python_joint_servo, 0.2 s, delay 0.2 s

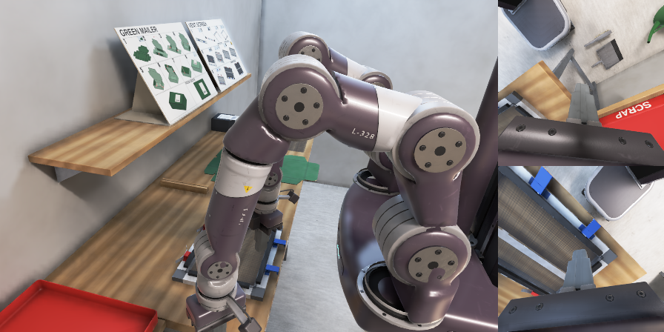R joints -22 34 19 122 -2 5 -29, 336 -75 98, 1 0 -100, -80 59 -1, 0. L joints 10 12 52 102 20 14 -73, 355 223 106, 3 -8 -100, 69 72 -4, 0. Torso joints 826. Base. Camera 208 625 681, 21 -87 -44, -97 -26 4
right.servo_j([-0.392, 0.598, 0.326, 2.130, -0.031, 0.080, -0.513])
right.gripper.move(0.000)
left.servo_j([0.176, 0.209, 0.910, 1.774, 0.348, 0.248, -1.275])
left.gripper.move(0.000)
torso.move(0.826)
base.move(0.000, 0.000, 0.000)

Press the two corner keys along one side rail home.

right.servo_j([-0.631, 0.655, 0.357, 2.087, -0.095, 0.035, -0.688])
left.servo_j([-0.011, 0.397, 0.896, 1.435, 0.483, 0.413, -1.489])
